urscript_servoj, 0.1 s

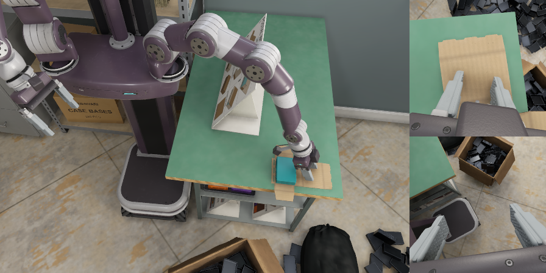R joints -9 0 -2 138 39 37 88, 332 -59 365, 15 41 -90, 95 -33 1, 94. L joints 70 65 26 64 0 -3 0, 247 709 19, 16 44 -89, 94 -34 0, 44. Torso joints 795. Base. Camera 813 402 1035, -56 -8 -83, -10 99 -2
servoj([-0.1584, -0.0076, -0.0289, 2.4082, 0.6737, 0.6508, 1.5387]) # right
rq_move(0) # right
servoj([1.2261, 1.1339, 0.4507, 1.1216, -0.0012, -0.0494, 0.0045]) # left
rq_move(136) # left
set_torso([0.795])
set_base([0.000, 0.000, 0.0000])

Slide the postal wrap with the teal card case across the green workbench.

servoj([-0.1592, -0.0077, -0.0201, 2.4063, 0.6800, 0.6454, 1.5316]) # right
servoj([1.2038, 1.0707, 0.4992, 1.2491, 0.0273, -0.1321, -0.0250]) # left
set_torso([0.797])
set_base([0.000, 0.000, -0.0003])
